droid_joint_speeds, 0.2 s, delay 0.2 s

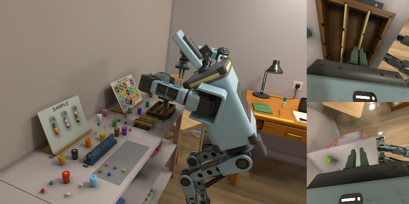R joints 38 113 7 121 115 -88 122, 379 -424 183, 1 -1 -100, -100 2 -1, 13. L joints 131 0 -100 102 -85 79 11, 383 -82 26, 0 -1 -100, -100 1 0, 3. Torso joints 302. Base. Camera -43 1348 677, 32 -87 -38, -92 -37 8

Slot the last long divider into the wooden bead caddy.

[0.00, 0.00, 0.00, 0.00, 0.00, 0.00, 0.00, 0.88, 0.00, 0.00, 0.00, 0.00, 0.00, 0.00, 0.00, 0.88, 0.000, 0.000, 0.000, 0.00]
